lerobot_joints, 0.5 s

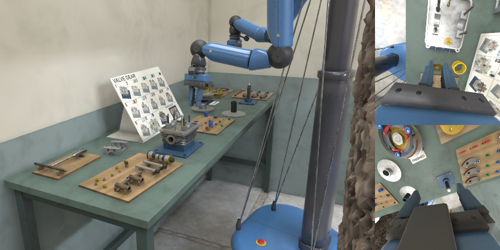R joints 20 28 81 0 -108 -20, 562 -394 265, 0 0 -100, 0 -100 0, 94. L joints 14 -13 112 -10 -98 -97, 343 321 162, -2 17 -98, 99 16 0, 22. Torso joints 845. Base. Camera -434 1403 484, 57 -76 -30, -80 -60 0
{"right_j1.pos": 20.3, "right_j2.pos": 27.6, "right_j3.pos": 80.5, "right_j4.pos": 0.0, "right_j5.pos": -108.1, "right_j6.pos": -20.3, "right_grip.pos": 100, "left_j1.pos": 14.2, "left_j2.pos": -12.5, "left_j3.pos": 111.9, "left_j4.pos": -10.0, "left_j5.pos": -98.1, "left_j6.pos": -96.6, "left_grip.pos": 24, "t1.pos": 845.0, "forward.pos": 0.0, "left.pos": 0.0, "turn_left.pos": 0.0}

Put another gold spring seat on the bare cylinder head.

{"right_j1.pos": 20.3, "right_j2.pos": 27.5, "right_j3.pos": 80.6, "right_j4.pos": 0.0, "right_j5.pos": -108.1, "right_j6.pos": -20.3, "right_grip.pos": 100, "left_j1.pos": 44.3, "left_j2.pos": -2.7, "left_j3.pos": 104.8, "left_j4.pos": -1.1, "left_j5.pos": -100.9, "left_j6.pos": -123.1, "left_grip.pos": 0, "t1.pos": 845.0, "forward.pos": 0.3, "left.pos": 0.1, "turn_left.pos": 0.0}
